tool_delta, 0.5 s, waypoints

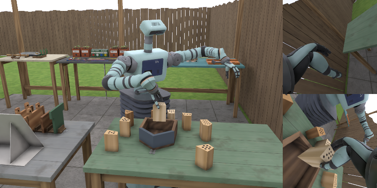R 96 487 1321, 32 94 -10, 30 0 96, 46, tips 12 9 105, 17 66 105, 3 67 105. L 635 419 1694, 14 97 -22, -49 26 83, 68, tips 13 1 105, 18 -79 106, 3 -79 105. Base. Camera 1491, 0 30 95, 100 2 0

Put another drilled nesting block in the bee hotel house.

R520501553500500499485t500514499i499491499m500495499 L500500500500500500501i500500500m500500500 B500500500
